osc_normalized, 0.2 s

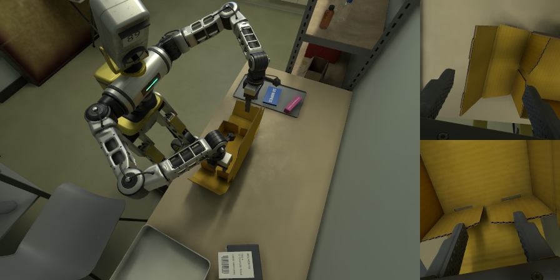R 472 -117 87, 0 0 -100, 100 1 0, 55. L 475 202 155, 4 -9 -100, 0 -100 9, 81. Base. Camera 654 -424 908, -28 42 -86, 87 49 -5

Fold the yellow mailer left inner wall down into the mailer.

[0.000, 0.000, 0.000, 0.000, 0.000, 0.000, -0.02, -0.048, 0.269, -0.051, -0.079, 0.037, 0.002, -0.48, 0.000, 0.000, 0.000]
